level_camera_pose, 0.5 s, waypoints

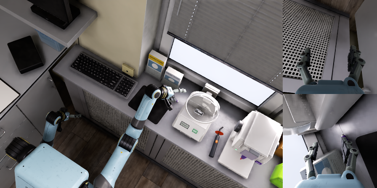R 324 1447 703, 75 61 24, -57 79 -20, 71. L -345 1752 692, 29 82 48, -94 15 32, 104. Camera 2329, 6 90 43, 100 -7 0
R581862426575561524443579480071 L414938423529582548406515532104

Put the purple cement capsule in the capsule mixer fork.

R578861429582556508444583493071 L414938423530582549407515532104
